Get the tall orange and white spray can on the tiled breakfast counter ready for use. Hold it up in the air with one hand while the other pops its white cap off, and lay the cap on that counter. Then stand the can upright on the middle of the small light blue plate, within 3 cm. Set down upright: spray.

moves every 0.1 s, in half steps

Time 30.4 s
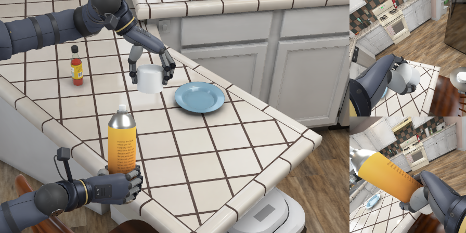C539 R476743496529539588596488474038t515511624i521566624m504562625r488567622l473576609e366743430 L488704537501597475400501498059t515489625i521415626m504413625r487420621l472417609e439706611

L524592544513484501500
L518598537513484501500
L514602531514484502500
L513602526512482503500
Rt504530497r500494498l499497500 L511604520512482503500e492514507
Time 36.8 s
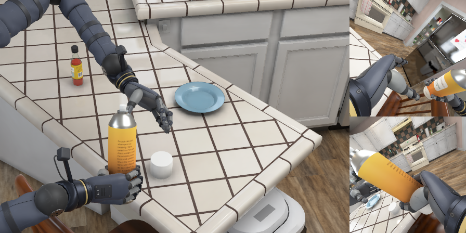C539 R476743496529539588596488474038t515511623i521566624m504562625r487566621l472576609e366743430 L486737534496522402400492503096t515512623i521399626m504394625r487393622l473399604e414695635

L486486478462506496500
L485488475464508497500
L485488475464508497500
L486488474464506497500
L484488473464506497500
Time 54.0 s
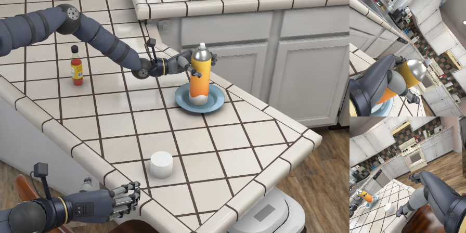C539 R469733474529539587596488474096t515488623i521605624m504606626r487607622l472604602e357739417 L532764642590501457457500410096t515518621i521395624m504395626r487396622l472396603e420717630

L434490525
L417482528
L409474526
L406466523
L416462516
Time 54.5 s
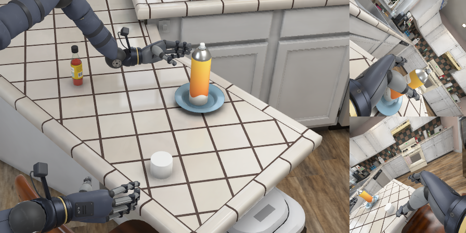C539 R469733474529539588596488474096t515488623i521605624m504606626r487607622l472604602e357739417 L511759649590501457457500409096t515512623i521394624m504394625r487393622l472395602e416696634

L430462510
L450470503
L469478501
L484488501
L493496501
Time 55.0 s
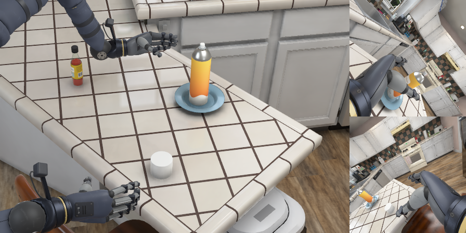C539 R469733474529539587596488474096t515488623i521605624m504606626r487607622l472604602e357739417 L498752650590501457457500410096t516512623i521394624m504394625r487393622l472395602e414684633

hold
hold
hold
hold
hold
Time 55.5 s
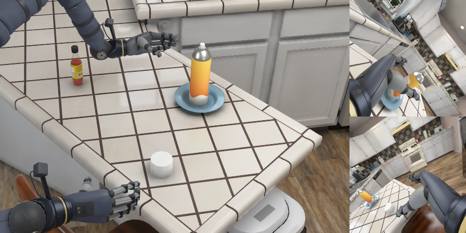C539 R469733474529539587596488474096t515488623i521605624m504606626r487607622l472604602e357739417 L498752650590500457457500410096t516512623i521394624m504394625r487393622l472395602e414684633

L500498500
hold
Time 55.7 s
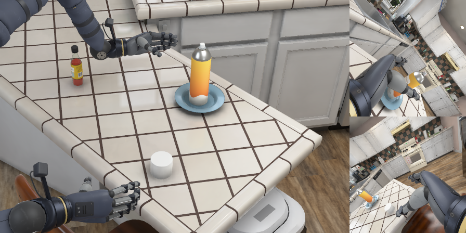C539 R469733474529539587596488474096t515488623i521605624m504606626r487607622l472604602e357739417 L498752650590500457457500410096t516512623i521394624m504394625r487393622l472395602e414684633

hold
hold
hold
hold
hold
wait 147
done
